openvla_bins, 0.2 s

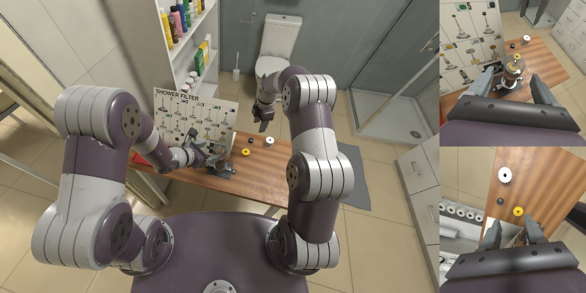R 181 -98 809, 0 56 83, 26 80 -54, 50. L -38 18 708, 58 -11 81, 68 61 -40, 78. Base. Head 0 56. Camera 820, 0 -56 -83

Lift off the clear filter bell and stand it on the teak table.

128 128 128 128 128 128 136 128 129 128 128 128 128 212 128 128 128 128 128
